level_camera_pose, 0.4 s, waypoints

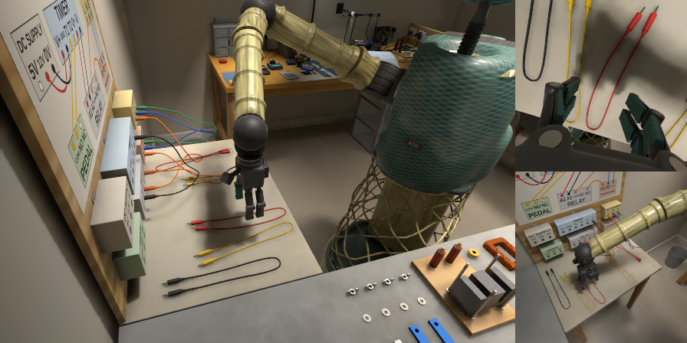R -9 595 630, 0 100 0, -36 0 93, 78. Base. Camera 676, 2 61 80, 100 -3 0
R498649408500600500464500593078 B500500500

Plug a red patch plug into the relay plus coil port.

R478651407500600500471500596078
